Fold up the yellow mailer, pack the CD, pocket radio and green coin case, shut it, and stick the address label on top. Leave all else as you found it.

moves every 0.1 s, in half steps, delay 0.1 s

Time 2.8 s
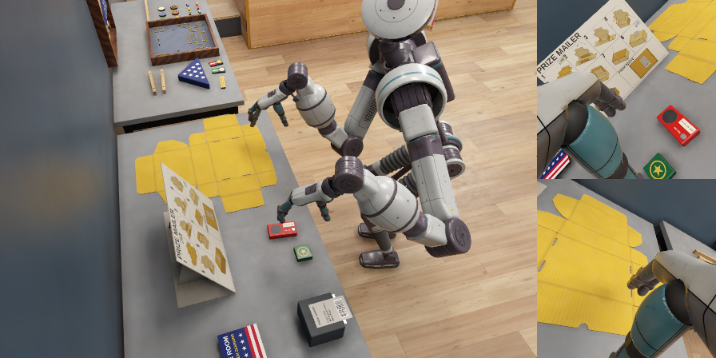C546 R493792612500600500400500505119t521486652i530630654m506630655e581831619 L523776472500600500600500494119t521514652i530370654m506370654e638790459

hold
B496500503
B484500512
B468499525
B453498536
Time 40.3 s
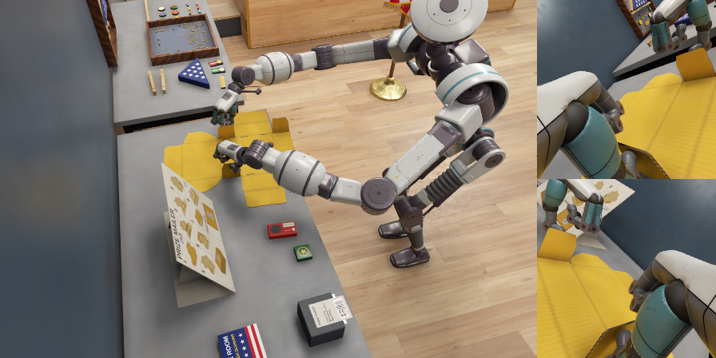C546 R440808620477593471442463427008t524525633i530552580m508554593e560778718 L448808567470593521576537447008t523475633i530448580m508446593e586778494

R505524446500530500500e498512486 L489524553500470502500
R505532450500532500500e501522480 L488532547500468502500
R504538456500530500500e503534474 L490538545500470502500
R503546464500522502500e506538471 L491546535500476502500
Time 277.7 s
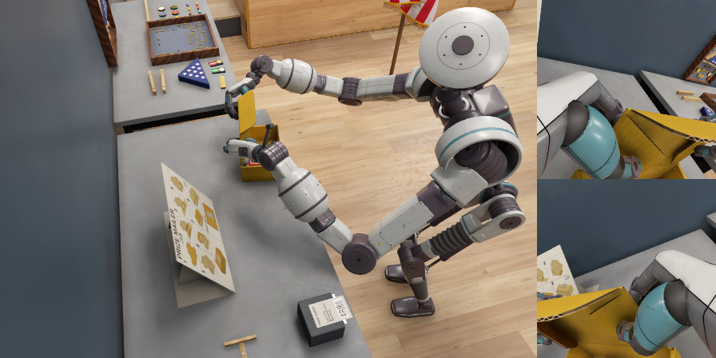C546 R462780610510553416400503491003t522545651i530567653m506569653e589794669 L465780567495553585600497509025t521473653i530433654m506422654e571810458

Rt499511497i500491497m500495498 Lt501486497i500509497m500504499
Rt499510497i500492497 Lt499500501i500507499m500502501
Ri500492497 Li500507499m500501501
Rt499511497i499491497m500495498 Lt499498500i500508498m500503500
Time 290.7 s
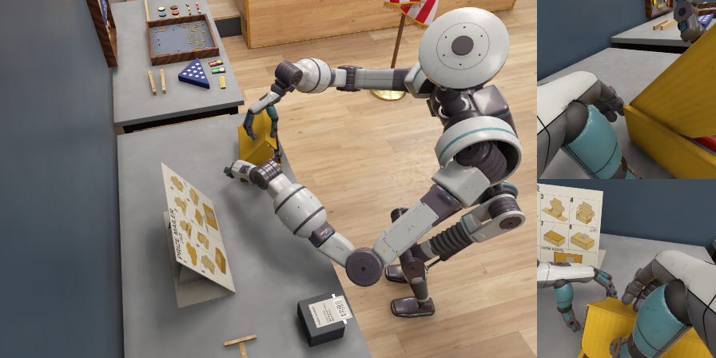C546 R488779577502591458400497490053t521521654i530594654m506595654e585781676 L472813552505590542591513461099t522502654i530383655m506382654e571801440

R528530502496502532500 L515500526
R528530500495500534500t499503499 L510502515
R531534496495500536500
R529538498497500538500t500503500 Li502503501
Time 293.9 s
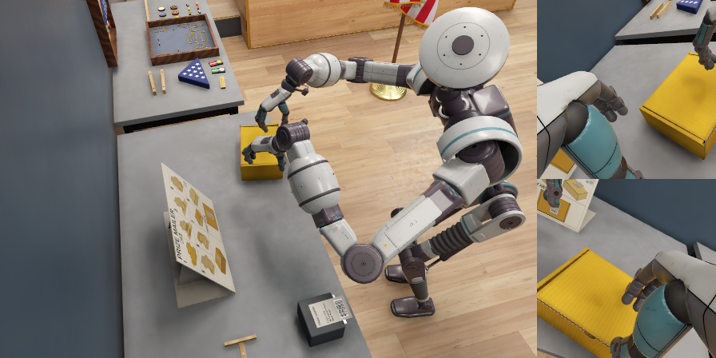C546 R498787604504600491402502479052t522522653i530595654m506594654e598777687 L493778536504599513591502458099t522502654i530382655m506382654e563779428

R493474612507486505500
R495474612510486503500e550454545
R495472612510486503500
R495478580508488503500
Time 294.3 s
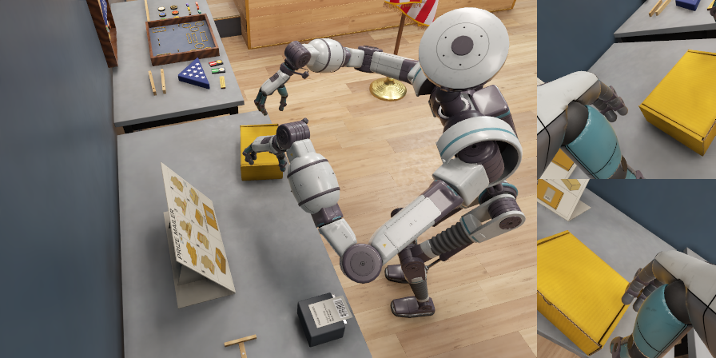C546 R497782627501600498405501469052t522522653i530595654m506594654e608769697 L493778536505599513591500458099t522502654i530382655m506382654e562778429

R497492538
R499500506
hold
hold
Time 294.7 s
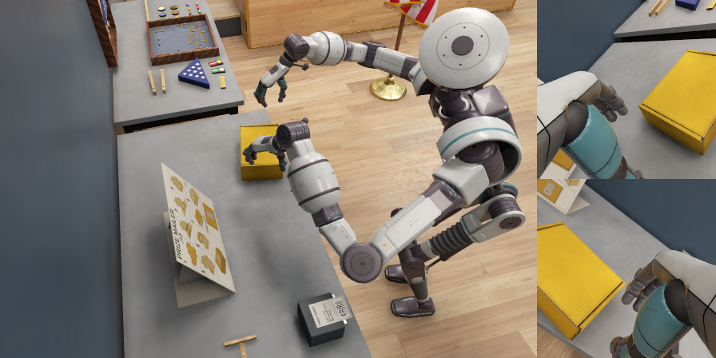C546 R497780634500600500406500465052t522522653i530595654m506594654e612765700 L493778536506599513591500458099t522502654i530382655m506382654e562778429

R500500500
hold
L502500500
L502498500
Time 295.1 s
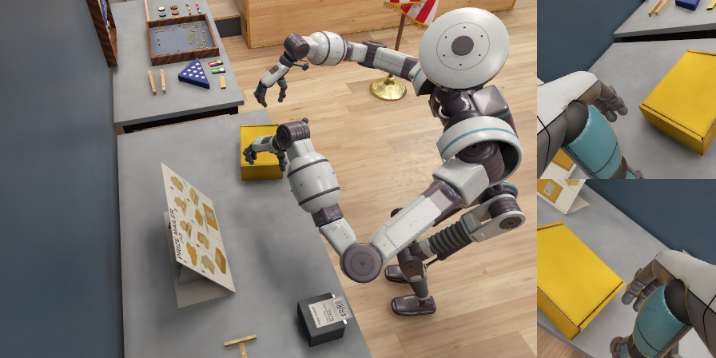C546 R497780635500600500406500466052t522522653i530595654m506594654e612765700 L493778536506599513591500458099t522502654i530382655m506382654e562778429

hold
hold
hold
B499500501
B495496507
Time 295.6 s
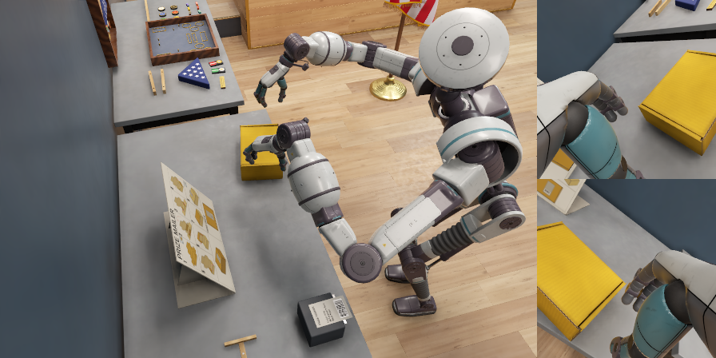C546 R497780634500600500406500466052t522522653i530595654m506594654e612765700 L493778536506599513591500458099t522502654i530382655m506382654e562778429

B487488516
B479479527
B471472536
B466467543
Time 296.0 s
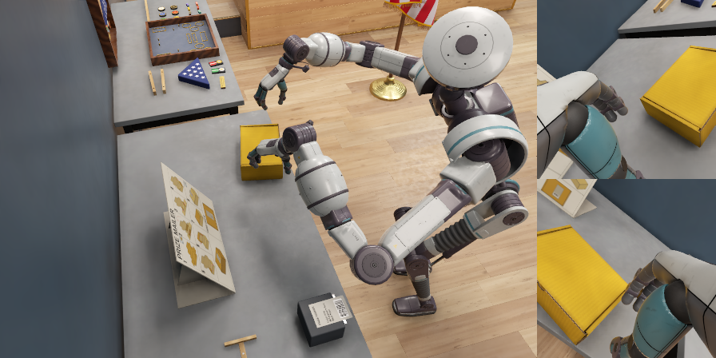C546 R497780630501600500408501461052t522522653i530595654m506594654e610765701 L499778532505599513593500462099t522502654i530382655m506382654e571778428

B462464548
B461462550
B462463550
B465465546
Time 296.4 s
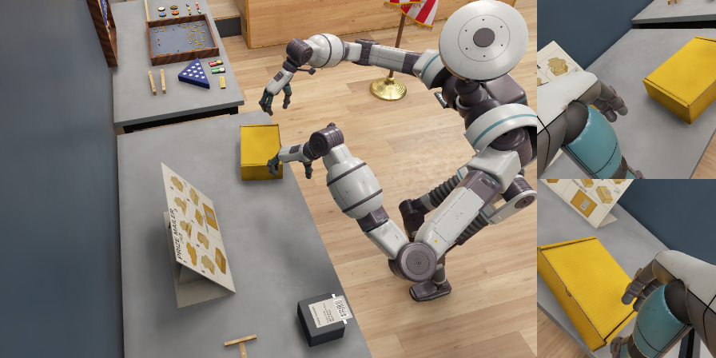C546 R503780620500600500414501449052t522522653i530595654m506594654e605765705 L517778523503599514597500475099t522502654i530382655m506382654e601778429

B469470540
B475476532
B483484523
B491492512
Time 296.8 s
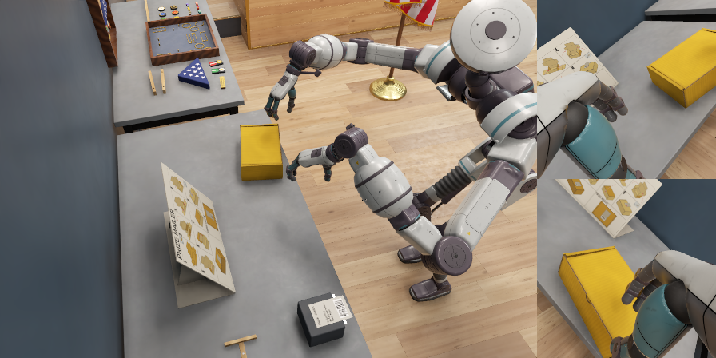C546 R508780613500600500420500440052t522522653i530595654m506594654e600765708 L532777518501599514599501485099t522502654i530382655m506382654e627778434

hold
hold
hold
hold
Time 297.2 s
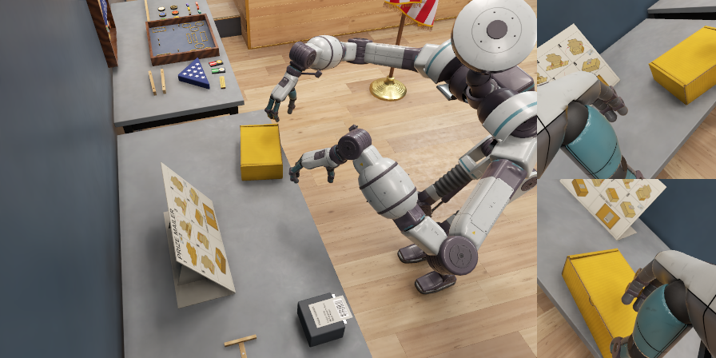C546 R508780611500600500421501439052t522522653i530595654m506594654e598765709 L533778517501599514599500487099t522502654i530382655m506382654e632778435

hold
R460502525497476496500t500502500i500499500m500498500 L522508457492492513500t500499500i500502500m500502500
R417506547493454491500t500505500i500495500m500494500 L541520409486484526500t500496500i500506500m500506500
R389508562491442489500t500509500i500492500m500491500 L555530378483478534500t500492500i500509500m500509500
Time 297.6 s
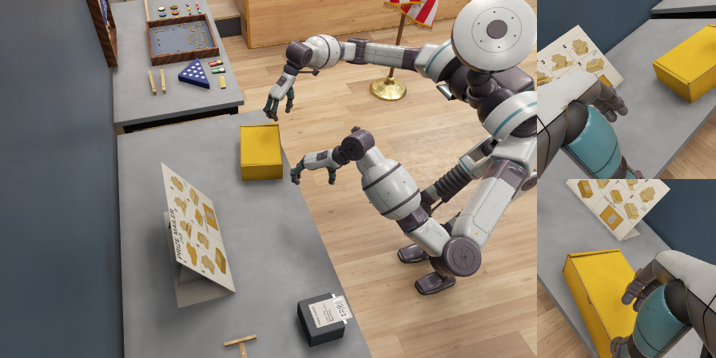C546 R503781615502600499427501432050t522523653i530594654m506593654e598765708 L536779512496599510599505490097t522501654i530384655m506383654e634778433

R392506556491442489500t500510500i500490500m500490500 L554528382483478534500t500490500i500510500m500511500
R402508553493446491500t500509500i500489500m500489500 L551526394484480532500t500490500i500510500m500511500e636502438
R410508550495450493500t500509500i500489500m500495500 L545522405484482530500t499491500i500510500m500511500
R432506539497462494500t500507500i500496500m500495500 L545524407484482528500t499491500i500511500m500510500
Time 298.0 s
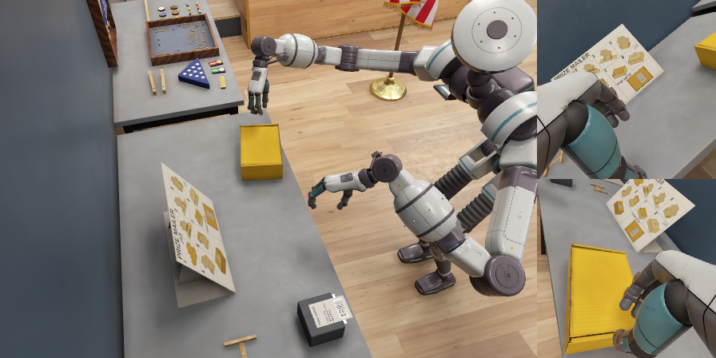C546 R483782625511599495459500409026t522534653i530581654m506580655e585766694 L545783489472596498596528502072t522489654i530397655m506397654e661781419

R463502519499478496500t500501500i500496500m500496500 L548526398484482530500t500491500i500511500m500510500
Rt500502500 L551530388483480534500t500491500i500511500m500511500e646480465
Rt500502499m500499499 L556530384481478536500t500491500i500511500m500511500e645470471
Rt500499500m500499500 L554530386481478536500t500490500i500510500m500511500e634466480
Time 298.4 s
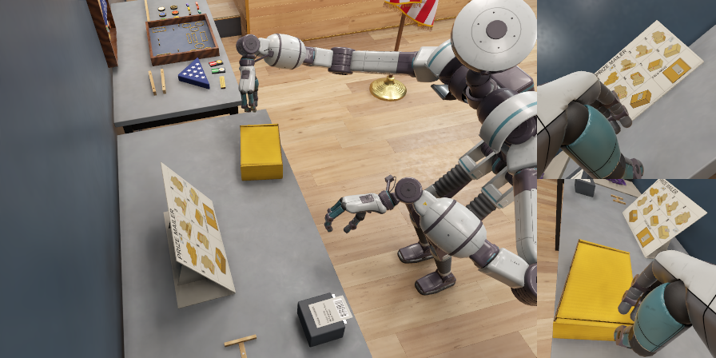C546 R477783629514599495472499404017t522539653i530576654m506576655e576762683 L553788467454587483587548510047t521478654i530411655m506411655e687779411

Rt499501500 L549530388481478534500t500490500i500505500m500505500e619466486
Rt500504499i500496499m500498499 L547534389481478534500t500498500m500501500e604466492
Rt500499501i499500500m500501500 L547532387481478534500t501492498i500507499m500504499
Ri500501500m500501500 L548532383481478536500t500497500i500502500m500502500
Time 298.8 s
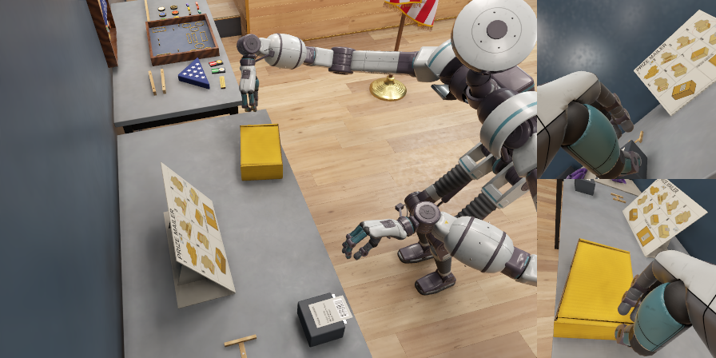C546 R477783629514599495472500404012t522541652i530573654m506575654e576762683 L562793444439571465571569515032t521470654i530418655m506417655e712771407

Rt500503500i500498500m500499500 L546534381481478536500t500497500i500501500m500501500
Rt500501500i500501500m500500501 L533542387481478534500t500491498i500505499m500503499e537508509
R498500500t500501500 L500550397484482526500t500499500i500499500m500499500e509550519
Rm500501500 L476548420489486519500m500499500e491574525
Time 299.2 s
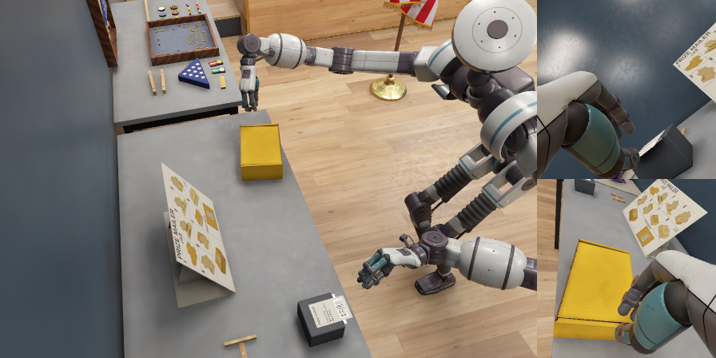C546 R477782629514599495471500404013t522541653i530574654m506575655e576762683 L570799421431550449551585514019t522462652i530423654m506421654e725767407

L478534455
L492510485497496506500
hold
L502500500500498500500
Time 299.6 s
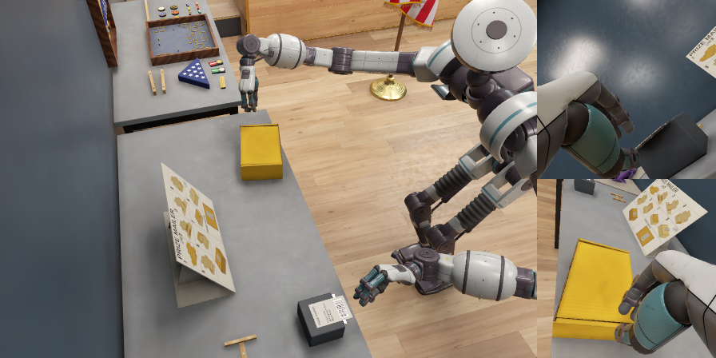C546 R477782629514599496472500404015t522540653i530576654m506576654e576762683 L566804413430544444545588513025t522465653i530420654m506419654e724777411

hold
hold
hold
hold
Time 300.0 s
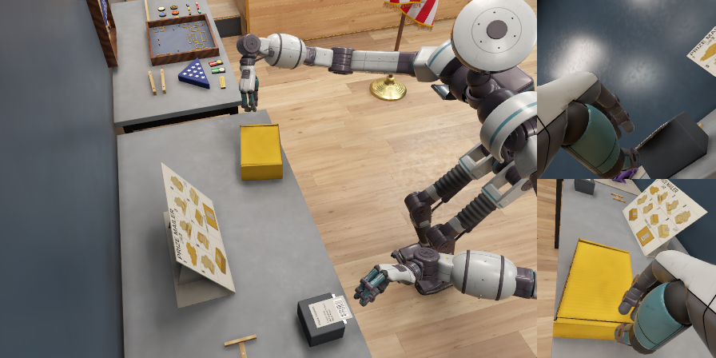C546 R477782629514599496472500404015t522540653i530576654m506576654e576762683 L567804413430544444545588513025t522465653i530420654m506419654e723777411

hold
L500500498
R500498500
hold
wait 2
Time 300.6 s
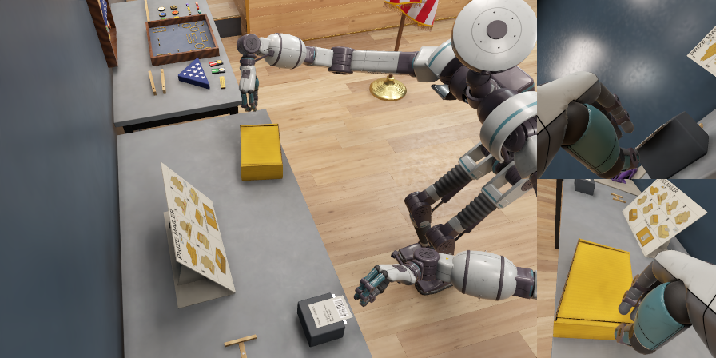C546 R477782629514599496472500404015t522540653i530576654m506576654e576762683 L567804413430544444545588513025t522465653i530420654m506419654e723777411

L479506493
L457510486500498500500
R500502500 L450510483
L455504486
L461498489e471520506
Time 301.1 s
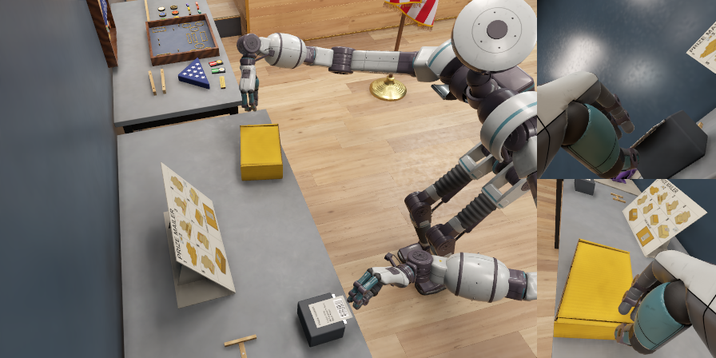C546 R477782629514599496471500404015t522540653i530576654m506576654e576762683 L560806410431544443545588514025t522465653i530420654m506419654e719784413

L465498491e471516504
L479498493
hold
hold
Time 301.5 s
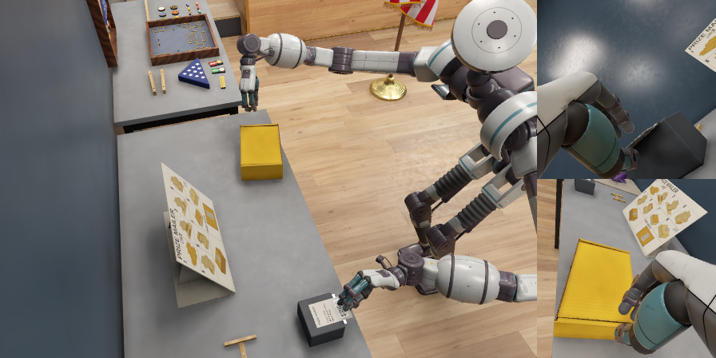C546 R477782629514599496471500404015t522540653i530576654m506576654e576762684 L553806409431544443545588514025t522465653i530420655m506419654e714788414

hold
hold
L498500500t500496500i500503500m500503500
Lt500495500i500505500m500504500
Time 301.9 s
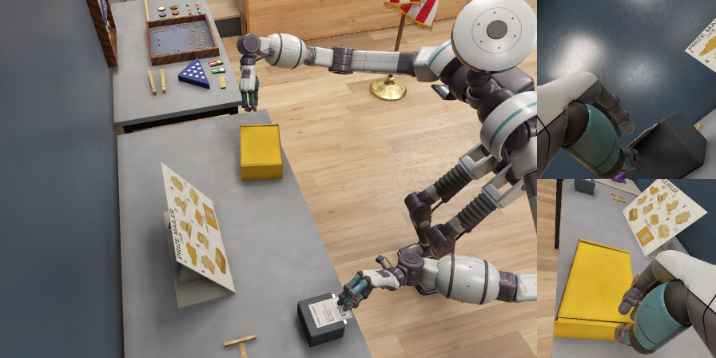C546 R477782629514599496472500404015t522540653i530576654m506576654e576762683 L554806408431544443545588514025t522465653i530420655m506419654e714787414

Lt500495500m500504500
Lt500495500i500505500m500504500
Lt500496500i500505500m500504500
Lt500495500i500505500m500504500
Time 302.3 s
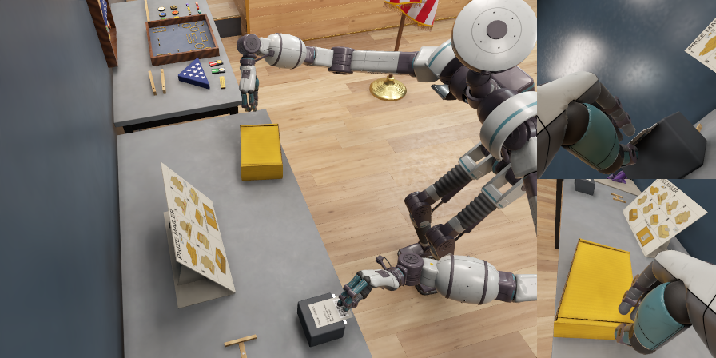C546 R477782629514599496472500404015t522540653i530576654m506576654e576762683 L553806408431544443545588514012t522458653i530426655m506425654e714788414

Lt500495500i500505500m500505500
Lt499495500i500505500m500505500
Lt499495500i500505500m500505500
Lt500495500i500501500m500505500
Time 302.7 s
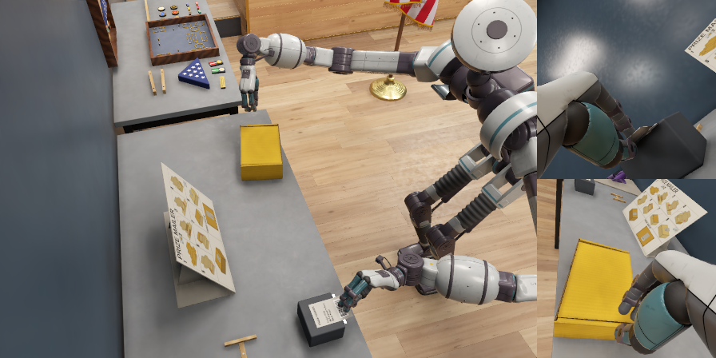C546 R477782629514599496472500404015t522540653i530576654m506576654e576762683 L553806408431544443545588514001t522453654i530431655m506431654e714788414

Lt500498499i500503499m501500500
Lt500494497i500506497m500500499
Lt501490496i499509497m500501498
Lt501488496i499509497m500502499
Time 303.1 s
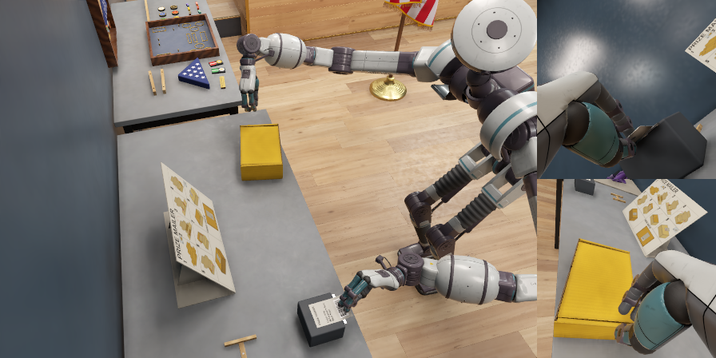C546 R477782629514599496471500404015t522540653i530576654m506576654e576762684 L553806408431544443545588514000t522451653i530432655m506433654e714788414

hold
Lm500502499
Lt501490497i500510497
Lt501491497
